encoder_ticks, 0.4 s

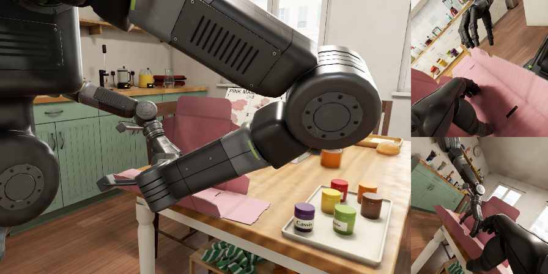R joints 49 49 -121 119 -68 -56 118, 300 -64 76, 49 41 -77, 59 48 64, 76, tips 15 2 125, 21 92 126, 4 92 125, -13 93 121, -28 95 107. L joints 57 29 -88 76 100 -48 -66, 425 54 17, 1 -1 -100, 12 99 -1, 77, tips 15 0 124, 21 -93 125, 4 -91 125, -12 -93 122, -27 -93 108. Torso joints 351. Base. Camera -186 -553 353, 78 58 -22, 60 -80 1
2607,2606,672,3405,1277,1414,3389,76,15,2,125,21,92,126,4,92,125,-13,93,121,-28,95,107,2701,2381,1049,2916,3187,1507,1302,77,15,0,124,21,-93,125,4,-91,125,-12,-93,122,-27,-93,108,351,0,0,2048

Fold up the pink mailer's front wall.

2608,2606,672,3405,1278,1415,3390,76,14,1,125,21,93,126,4,92,125,-13,93,121,-28,95,107,2715,2392,1025,2933,3176,1541,1368,73,14,-5,125,21,-93,125,4,-97,127,-12,-93,122,-27,-94,107,351,0,0,2048
